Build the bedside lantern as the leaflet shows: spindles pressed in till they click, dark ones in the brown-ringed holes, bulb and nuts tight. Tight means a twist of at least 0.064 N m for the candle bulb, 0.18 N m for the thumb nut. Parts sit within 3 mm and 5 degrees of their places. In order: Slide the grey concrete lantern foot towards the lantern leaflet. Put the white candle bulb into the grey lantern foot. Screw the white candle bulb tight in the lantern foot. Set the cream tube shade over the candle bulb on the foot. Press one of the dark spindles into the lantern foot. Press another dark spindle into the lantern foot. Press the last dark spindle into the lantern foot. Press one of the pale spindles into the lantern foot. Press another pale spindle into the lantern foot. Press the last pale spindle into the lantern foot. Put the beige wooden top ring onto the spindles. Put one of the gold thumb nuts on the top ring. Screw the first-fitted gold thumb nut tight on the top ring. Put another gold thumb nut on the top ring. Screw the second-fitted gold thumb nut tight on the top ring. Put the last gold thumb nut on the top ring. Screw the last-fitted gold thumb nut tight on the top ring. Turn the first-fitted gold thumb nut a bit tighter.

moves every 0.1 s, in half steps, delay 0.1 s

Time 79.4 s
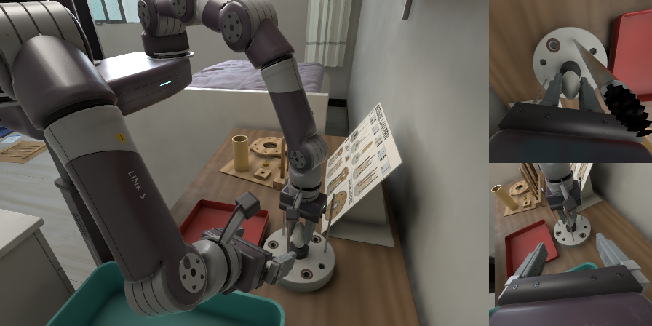C531 R505592335548557567581500442094e444508328 L528625371499600501425499566034e501510399

L501498502498606501500
L499498503498604501500
L499498503501606502500
L499498503501606502500
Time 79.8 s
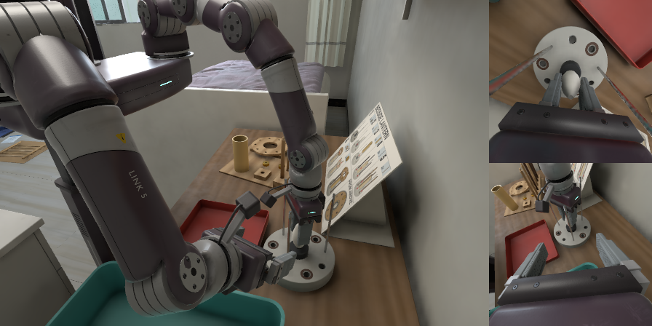C531 R505592335548557567581500442094e444508328 L528625371499600501492499600035e501510399

L499498503500606500500
L499498503498606501500
L497498504501598502500
L499498503501562502500
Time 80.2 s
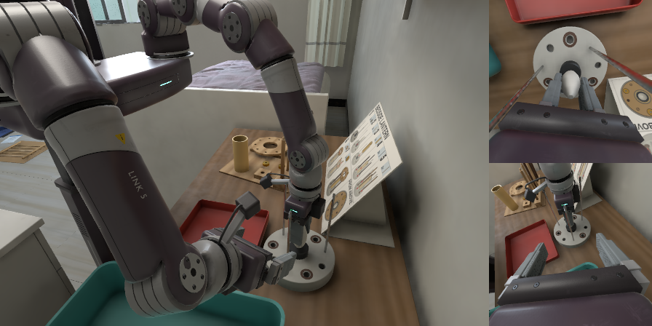C531 R505592335548557567581500442094e444508328 L528625371499600501564500576035e501510399

L499498503500524500500
hold
hold
L499498503500500500516
